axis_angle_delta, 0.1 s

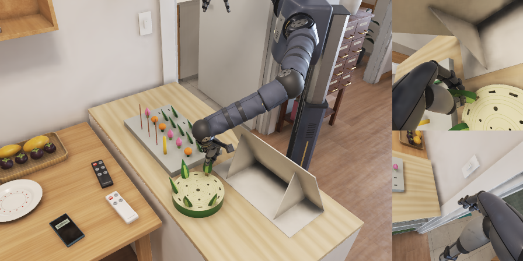R 403 -180 455, 0 0 -100, 100 0 0, 96, tips 15 -12 123, 21 106 124, 4 106 125, -13 107 122, -28 104 102. L 406 546 107, 19 3 -98, 48 87 12, 7, tips 16 -37 125, 23 -58 125, 6 -58 125, -10 -41 62, -22 -40 56. Base. Camera 412 1485 959, 4 -80 -60, -100 -6 2

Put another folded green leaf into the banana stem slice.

right position: -0.1 0.0 0.0
left position: 0.0 -0.1 -0.2; rotation: 0.60 -0.47 0.64 0.1; gripper: 0.0; thumb: 0.0 -0.4 -0.1; index: 0.0 0.1 0.0; middle: 0.0 0.2 -0.1; ring: 0.0 0.0 0.0; little: 0.1 0.0 0.0
base: 0.0 0.0 0.0
